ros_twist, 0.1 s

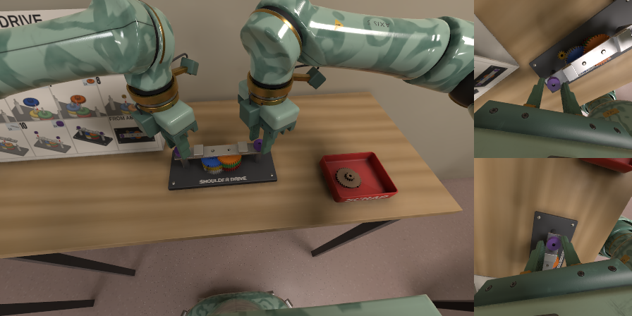R 461 -78 86, 0 0 -100, -90 -45 0, 33. L 458 94 89, 0 0 -100, -73 -69 0, 33. Base. Camera 201 -6 402, 57 -5 -82, -9 -100 0

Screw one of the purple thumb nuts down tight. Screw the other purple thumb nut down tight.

right_twist: {linear: {x: 0.000, y: 0.000, z: 0.000}, angular: {x: 0.01, y: 0.02, z: 2.22}}
right_gripper: {position: 0.033}
left_twist: {linear: {x: 0.003, y: -0.004, z: 0.001}, angular: {x: 0.01, y: 0.00, z: 2.23}}
left_gripper: {position: 0.033}
cmd_vel: {linear: {x: 0.000, y: 0.000}, angular: {z: 0.00}}
